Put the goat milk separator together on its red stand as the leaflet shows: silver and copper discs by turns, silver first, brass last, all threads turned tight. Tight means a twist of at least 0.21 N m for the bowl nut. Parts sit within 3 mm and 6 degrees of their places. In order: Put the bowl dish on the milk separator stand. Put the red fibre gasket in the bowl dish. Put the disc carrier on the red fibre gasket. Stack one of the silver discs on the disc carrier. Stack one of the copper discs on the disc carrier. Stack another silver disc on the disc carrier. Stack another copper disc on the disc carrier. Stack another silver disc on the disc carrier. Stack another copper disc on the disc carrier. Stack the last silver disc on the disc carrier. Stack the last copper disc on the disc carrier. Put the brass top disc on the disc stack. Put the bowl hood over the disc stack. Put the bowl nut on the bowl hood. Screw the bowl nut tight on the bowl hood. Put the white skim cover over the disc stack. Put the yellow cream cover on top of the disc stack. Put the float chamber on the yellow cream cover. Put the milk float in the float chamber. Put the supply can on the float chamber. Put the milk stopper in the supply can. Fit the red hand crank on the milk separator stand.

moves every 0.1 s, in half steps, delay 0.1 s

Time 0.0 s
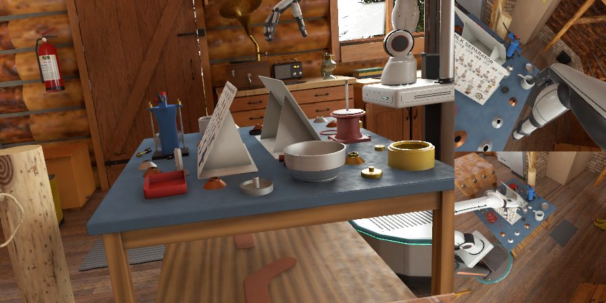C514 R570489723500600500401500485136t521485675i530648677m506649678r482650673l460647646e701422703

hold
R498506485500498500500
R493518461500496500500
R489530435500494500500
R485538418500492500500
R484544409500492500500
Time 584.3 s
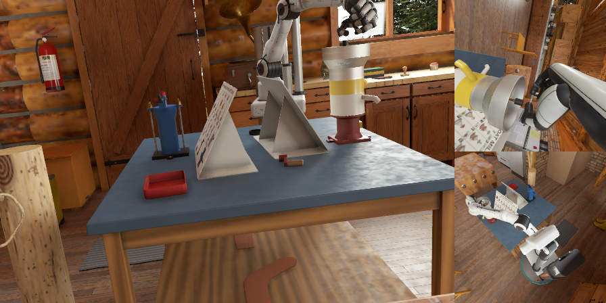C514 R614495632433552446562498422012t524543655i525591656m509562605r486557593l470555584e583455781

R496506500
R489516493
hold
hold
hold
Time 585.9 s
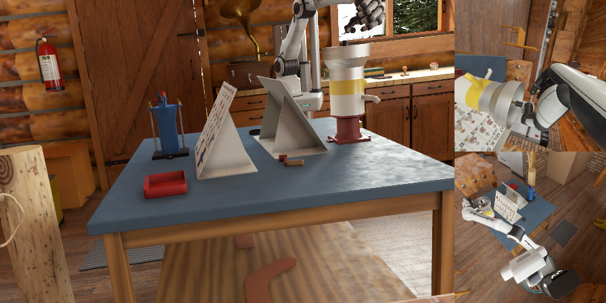C514 R623494641427552455552499415013t524542655i525591656m509562605r486557593l470555584e613454794

B462555469
B461556469
B462553470
B465550472
B468546474
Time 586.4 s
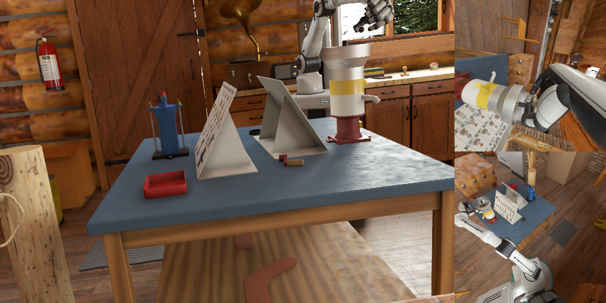C514 R634494650423552464542499409013t524542655i525591656m509562605r486557593l470555584e641454802

B471541477
B475535480
B479529483
B485521488
B490514492
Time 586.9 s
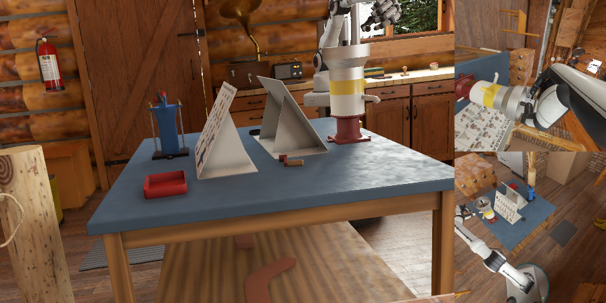C514 R641494654420552470535499406013t524542655i525591656m509562605r486557593l470555584e658454806

hold
B500503498
B502505497
B503511494
B505516491
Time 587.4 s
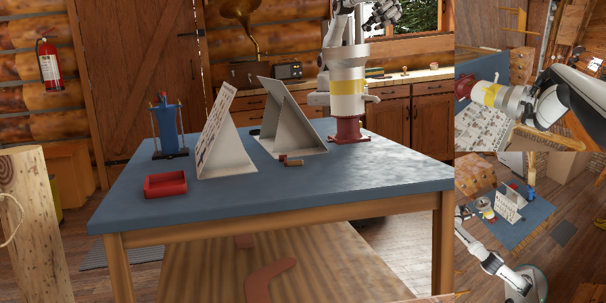C514 R640494654420552471533499406013t524542655i525591656m509562605r486557593l470555584e660454805

B506520488
B507524486
B509529484
B511533481
B512537478
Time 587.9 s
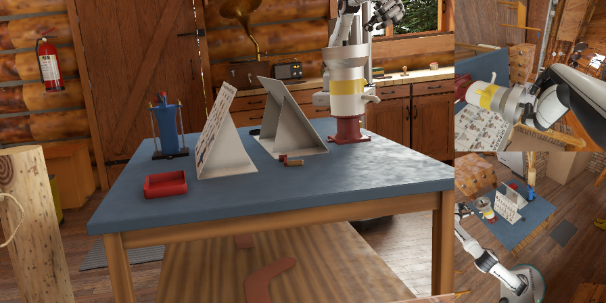C514 R639494646418552475529499404013t524542655i525591656m509562605r486557593l470555584e665455796

B513540476
B514544474
B515548472
B517552469
B518554468
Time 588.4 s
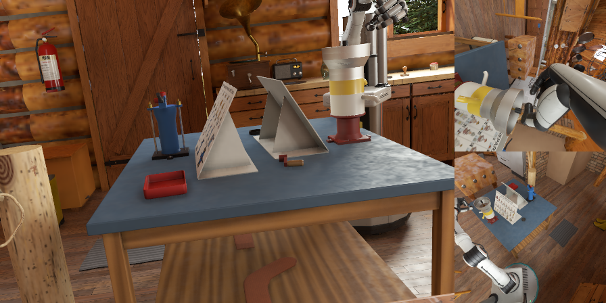C514 R634494629416552483519499402013t524542655i525591656m509562605r486557593l470555584e676455773

B519558466
B519559465
B521562463
B522564462
B522566461
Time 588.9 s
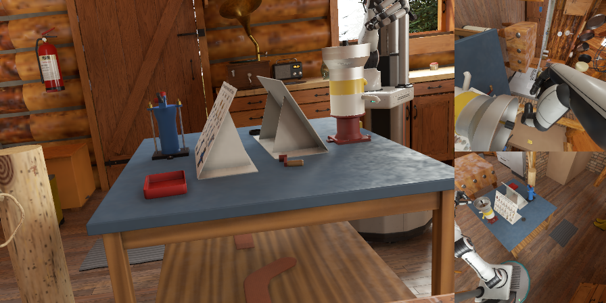C514 R623494608415552495505499400013t524542655i525591656m509562605r486557593l470555584e685454744

B522567461
B523568459
B524570458
B523570459
B523570459
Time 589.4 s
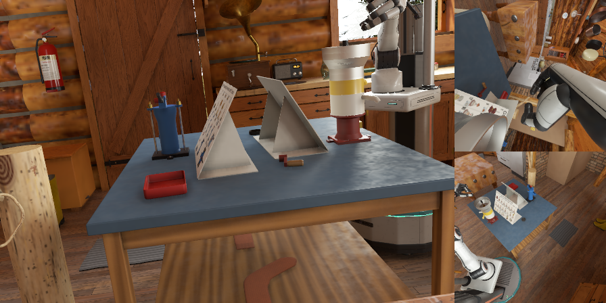C514 R610494588415552507491499400013t524542655i525591656m509562605r486557593l470555584e690454718

B524570458
B524571458
B523570459
B523569459
B523566460
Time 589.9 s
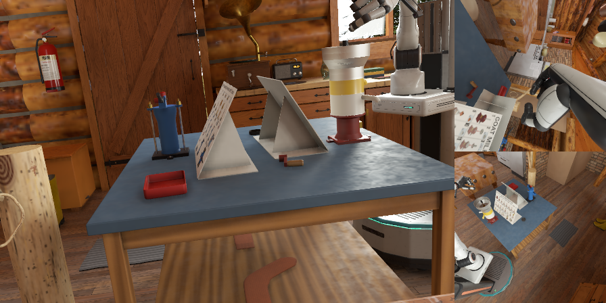C514 R590495566417552522474499404013t524542655i525591656m509562605r486557593l470555584e691454676

B522565461
B521563463
B520561464
B520560464
B519558466
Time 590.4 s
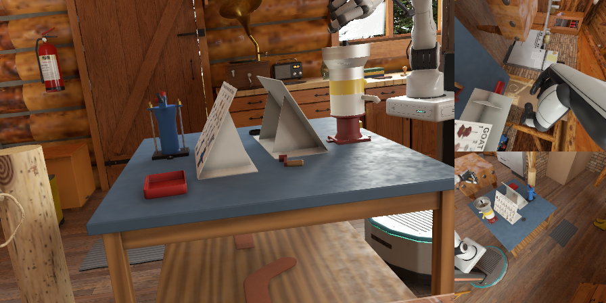C514 R572494552421552532461499408013t524542655i525591656m509562605r486557593l470555584e688454651

B518554469
B517552469
B515548471
B514545474
B513541476
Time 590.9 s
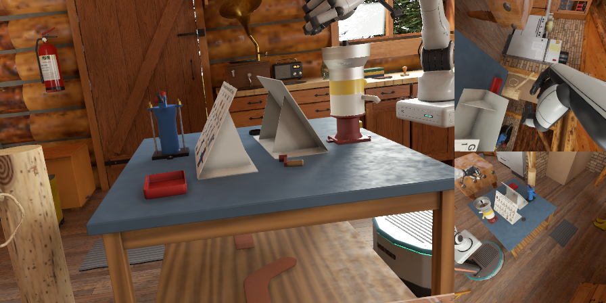C514 R554495541426552542450499413013t524542655i525591656m509562605r486557593l470555584e681454626

B512536478
B510533480
B509529483
B508524486
B506520488
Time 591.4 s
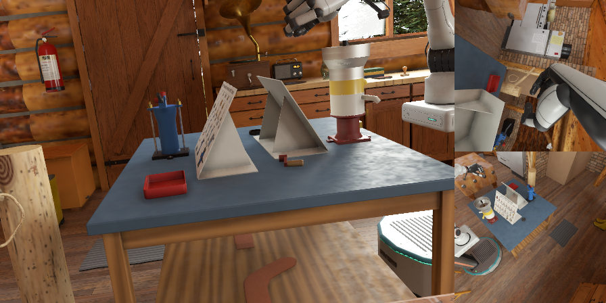C514 R541494535429552548443499418013t524542655i525591656m509562605r486557593l470555584e674454607

B504515491
B503511494
B502506497
hold
hold
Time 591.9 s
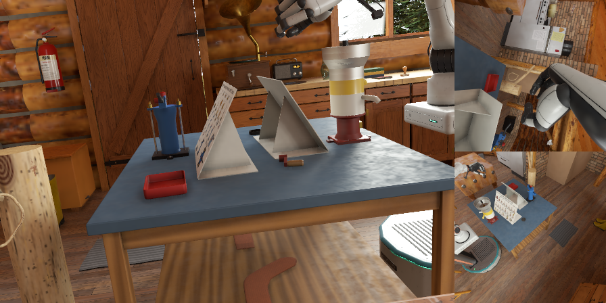C514 R537494533431552550441499419013t524542655i525591656m509562605r486557593l470555584e673454603

hold
hold
R506502503495510495500
R509508506488522490500
R511512506482532487500
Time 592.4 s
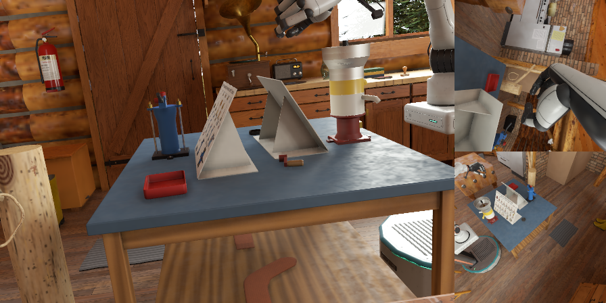C514 R538495534435555552437498423013t524542655i525591656m509562605r486557593l470555584e671456601

R513516506479538484500
R517518507477544483500
R517520509475546483500
R516522511473546483500
R514522515472548485500
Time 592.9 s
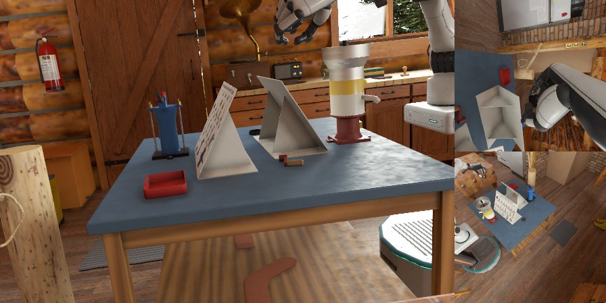C514 R543502535466576556412495453013t524542655i525591656m509562605r486557593l470555584e663468592

R511520516472546489500
R511522518471546493500
R510522522471546495500
R508524522470548496500
R508524524469548500500
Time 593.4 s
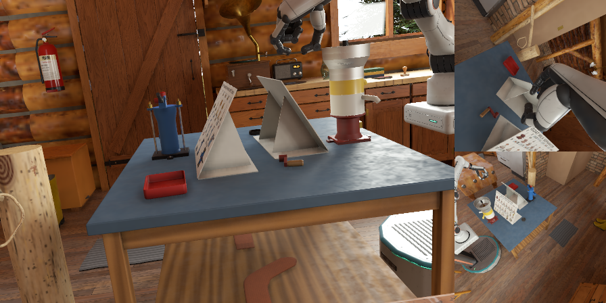C514 R547509538492590542400495491013t524542655i525591656m509562605r486557593l470555584e656478588

R509524526469546502500
R509520528470546507500
R508524524472546509500
R508526522472546511500
R505524525471546515500
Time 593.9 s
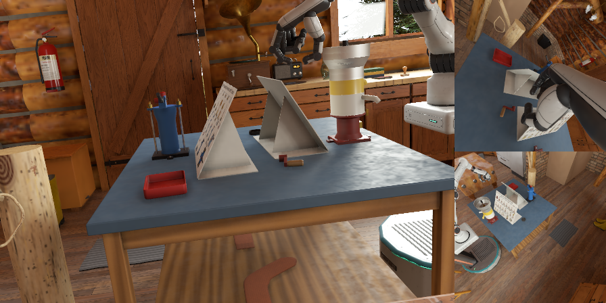C514 R549516542501599514407495537013t524542655i525591656m509562605r486557593l470555584e657472593

R505524525474546518500
R505526525476546520500
R504526521478544520500
R502524523480546523500
R500526520483546525500
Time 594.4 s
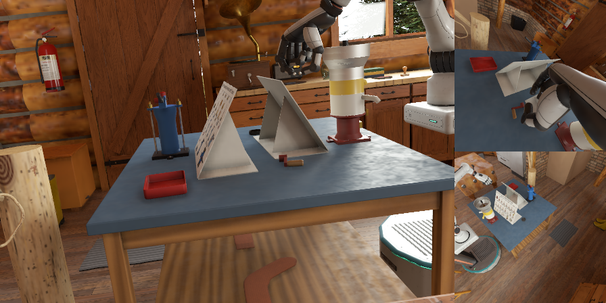C514 R549524547484598492433495574013t524542655i525591656m509562605r486557593l470555584e663462599

R500528520485546528500
R500530520487546528500
R498534520491546529500
R497548518493546529500
R495566515493544529500
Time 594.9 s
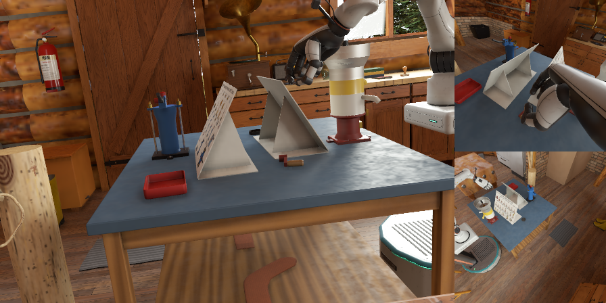C514 R546533552452587493476495597013t524542655i525591656m509562605r486557593l470555584e663465596

R495588513495538526500
R496602511496530520500
R496606509497522516500
R497608508500518512500
R499606506500514510500
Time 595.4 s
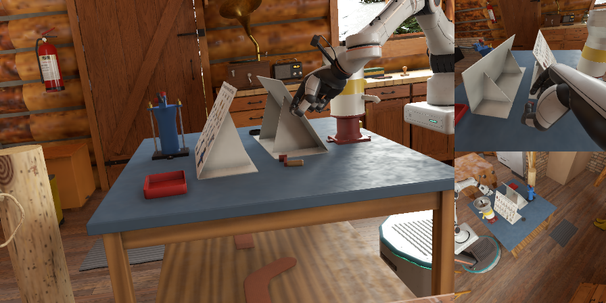C514 R544556556436576506505497600013t524542655i525591656m509562605r486557593l470555584e657477588

R499602506499510508500
R499574504499506504500
R501548504500504502500
R502522502
R502510502
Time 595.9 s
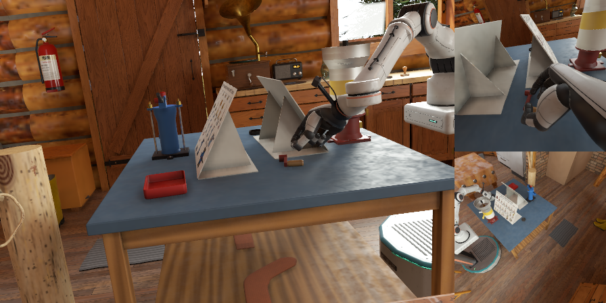C514 R543579557432572512515497599013t524542655i525591656m509562605r486557593l470555584e652492582

R500502502
hold
R502500502
hold
hold
hold
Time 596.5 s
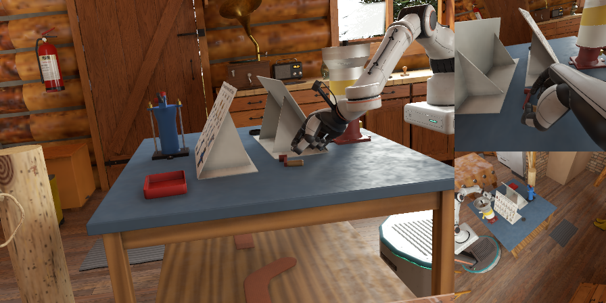C514 R543581557432572512515497599013t524542655i525591656m509562605r486557593l470555584e652493582

R504514501
R504532501
R504546501
R502544500
R502538500
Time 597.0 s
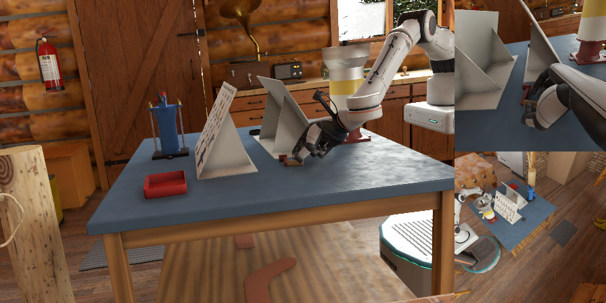C514 R543589557432572512515497599013t524542655i525591656m509562605r486557593l470555584e651497581

R502524502
R502514502
Rt500505500i500495500
hold
Rt500504500i500495500
